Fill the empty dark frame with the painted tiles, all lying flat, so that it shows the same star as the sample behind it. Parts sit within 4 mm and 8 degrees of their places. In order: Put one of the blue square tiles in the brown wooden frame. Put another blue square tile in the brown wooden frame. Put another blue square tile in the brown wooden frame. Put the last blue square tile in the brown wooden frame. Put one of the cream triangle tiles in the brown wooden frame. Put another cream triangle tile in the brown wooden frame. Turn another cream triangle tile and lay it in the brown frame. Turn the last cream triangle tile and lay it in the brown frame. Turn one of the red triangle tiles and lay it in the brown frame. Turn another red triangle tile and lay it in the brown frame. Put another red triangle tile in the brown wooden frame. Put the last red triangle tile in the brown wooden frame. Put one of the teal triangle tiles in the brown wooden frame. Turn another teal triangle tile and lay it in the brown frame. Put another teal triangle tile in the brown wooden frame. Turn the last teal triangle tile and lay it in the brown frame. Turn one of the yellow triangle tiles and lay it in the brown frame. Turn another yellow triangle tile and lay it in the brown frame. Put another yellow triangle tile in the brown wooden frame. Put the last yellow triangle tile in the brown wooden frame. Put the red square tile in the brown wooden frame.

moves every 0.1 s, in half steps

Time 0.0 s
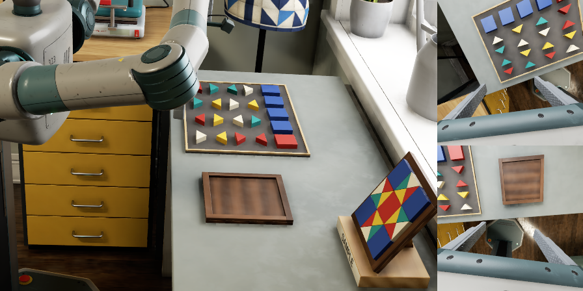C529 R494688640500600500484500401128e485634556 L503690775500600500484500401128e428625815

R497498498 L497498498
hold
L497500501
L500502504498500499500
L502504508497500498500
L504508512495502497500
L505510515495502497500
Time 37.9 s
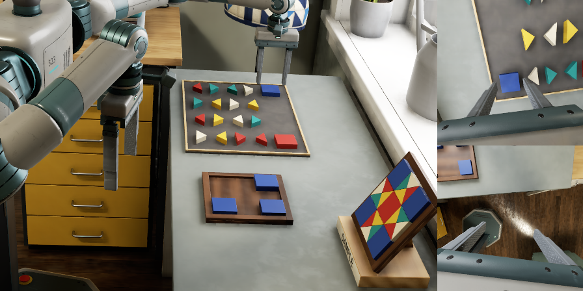C529 R466688561500600500484500401128e420653497 L560732781500600499400500495069e477665804

hold
hold
hold
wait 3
L498498496
hold
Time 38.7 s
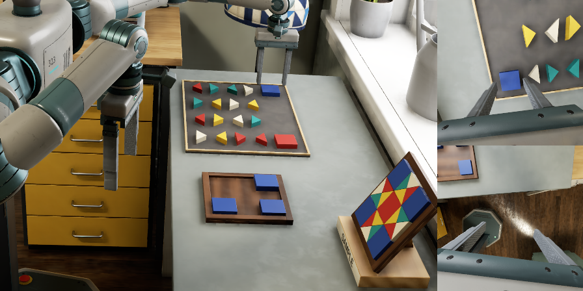C529 R466688561500600500484500401128e420653497 L560732782500600500400500495069e477666805

hold
hold
hold
L499510497
L499524497
L499530497
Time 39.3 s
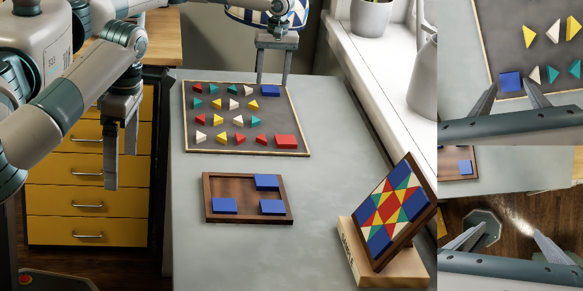C529 R466688560500600500484500401128e420653497 L560733781500600500400500495069e477666804

L498526499
L498516499
hold
hold
hold
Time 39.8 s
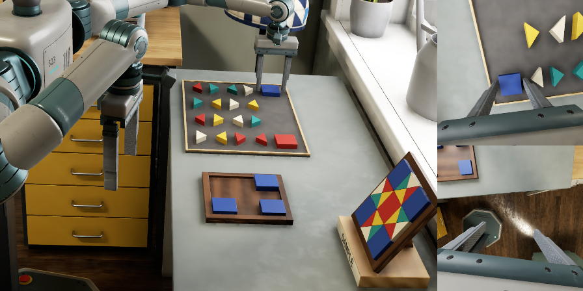C529 R466688561500600500484500401128e420653497 L560738781500600500400500495069e478668804

L497498501500500500481
hold
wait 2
L498496499
L498488499
L498478496
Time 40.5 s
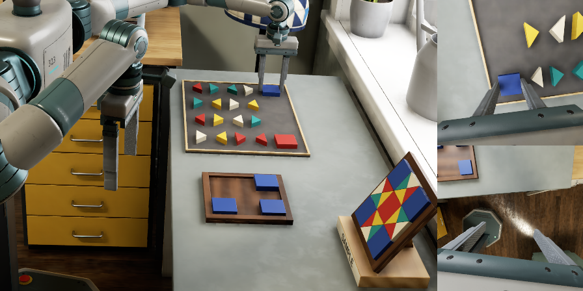C529 R466688560500600500484500401128e420653497 L560738781500600500400500495055e478668804

L492466479
L487458457
L476458424
L470462395
L463472377e523486481
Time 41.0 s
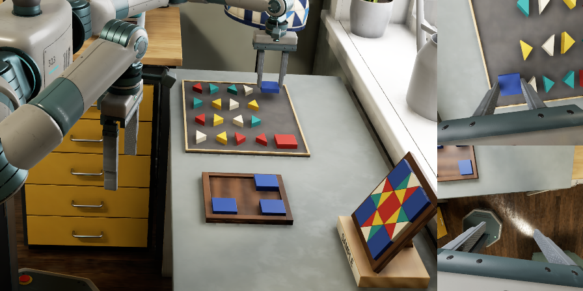C529 R466688561500600500484500401128e420653497 L558731773501600500400501495055e478666804

L460478366
L459482365499500502500
L458484362
L458486362
L458490362e550492453
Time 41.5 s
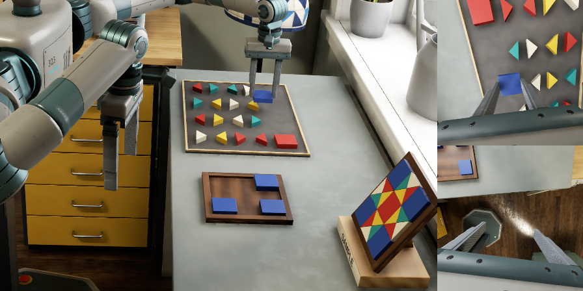C529 R466688560500600500484500401128e420653497 L550727743501600500400501495055e485664798

L458492362e555488445
L460492363e555486440
L460494363
L460494363
L460494363
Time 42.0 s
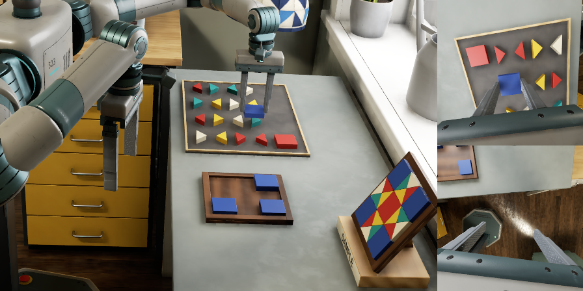C529 R466688560500600500484500401128e420653497 L542726715500600500400500495055e496661786

L458496362
L458498362e561494408
L458500362e561492397
L460500363e557490392
L460502363
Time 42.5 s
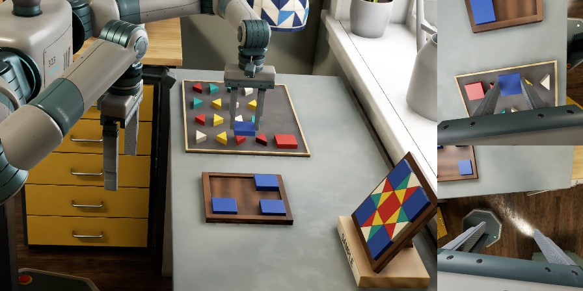C529 R466688560500600500484500401128e420653497 L534726686500600500400500495055e508660767

L459504365
L459504365
L459506365
L460508366498498499500e533502370
L462512371e525500375
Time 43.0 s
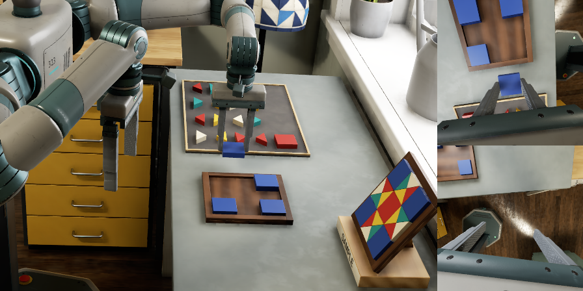C529 R466688560500600500484500401128e420653497 L526727658500600501400500494055e517660742

L466514383
L470516407
L478516433
L486514458
L491512476
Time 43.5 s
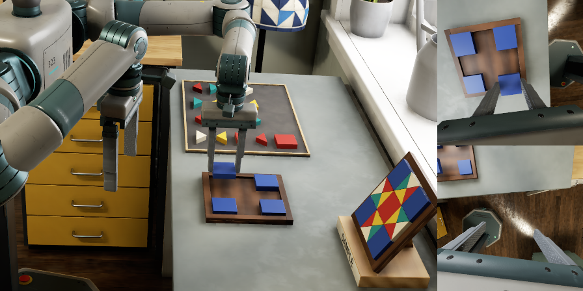C529 R466688560500600500484500401128e420653497 L521731639500600500400500494055e520661724

hold
hold
hold
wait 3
L500498504
L499498506
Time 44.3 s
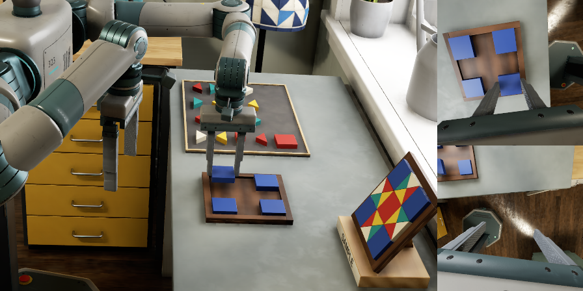C529 R466688560500600500484500401128e420653497 L520732637500600500400500494055e520662723

hold
hold
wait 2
L497500501
L498502499
L498506499
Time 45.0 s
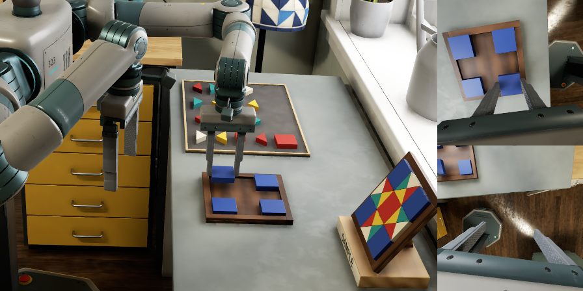C529 R466688560500600500484500401128e420653497 L520732638500600500400500494055e520662723

L500508500
L499512502
L498516503
L497518505
L495518504
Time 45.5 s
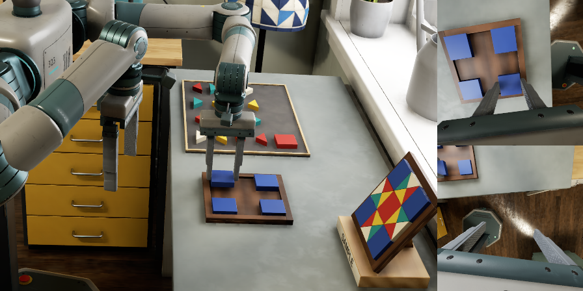C529 R466688560500600500484500401128e420653497 L520735638500600500400500494055e520664723

L494514506
L494510506
hold
hold
hold
L498498503500500500510
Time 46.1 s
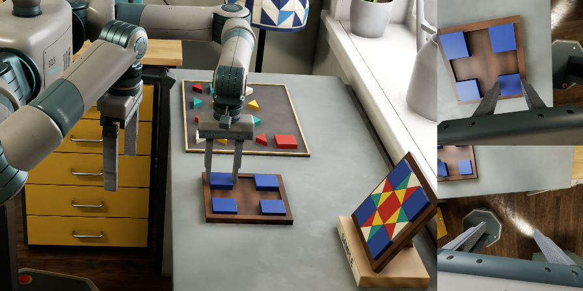C529 R466688560500600500484500401128e420653497 L520737638500600500400500494055e520665723

L498498503500500500507
hold
hold
hold
L499490502
L497480505
